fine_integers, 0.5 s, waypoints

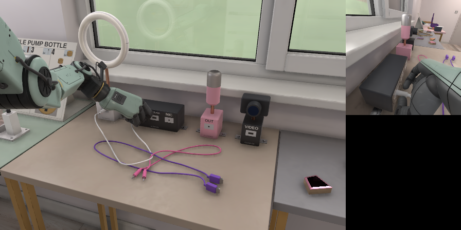R 369 617 39, 29 43 -86, 83 -56 0, 10, tips 21 35 129, 24 76 131, 8 53 80, -14 50 71. Base. Camera 313 -322 514, 17 88 -44, 98 -19 -1
36906,61702,3941,-24776,-13145,-6891,1010,2146,3515,12864,2357,7581,13059,839,5288,7979,-1354,5005,7082,0,0,0

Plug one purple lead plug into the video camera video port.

37517,60352,6120,-24633,-13428,-6805,872,2213,3640,12845,2342,7609,13057,789,5261,8864,-1352,4841,7969,22,0,0
